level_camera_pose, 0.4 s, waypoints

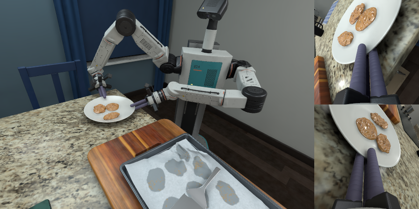R -279 492 846, 43 39 -82, 17 -92 -35, 10. L -99 493 766, -90 39 -20, 1 46 89, 9. Camera 515, 4 52 85, 100 -7 0
R430623461543539418517408465010 L475623442410539480501546589009

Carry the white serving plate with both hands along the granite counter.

R429612460544537418518407467007 L474612440409538480500546589007
